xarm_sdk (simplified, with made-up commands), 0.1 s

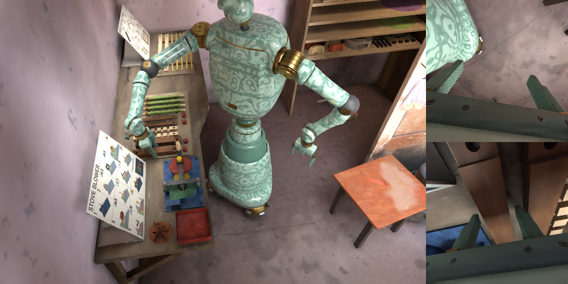R 519 -226 839, -21 23 -95, -73 -68 0, 60. L -22 361 636, 6 -4 -100, 8 100 -4, 110. Base. Camera 1162 678 2020, -53 -43 -73, -59 81 -4
right.set_servo_cartesian([519.3, -226.3, 839.1, 179.9, 18.1, -47.2])
right.set_gripper_position(464)
left.set_servo_cartesian([-21.9, 361.4, 636.0, -177.8, 3.6, 175.7])
left.set_gripper_position(850)
base.move(0.0, 0.0, 0.0)

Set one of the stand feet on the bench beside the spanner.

right.set_servo_cartesian([518.9, -226.3, 836.2, 180.0, 17.9, -47.3])
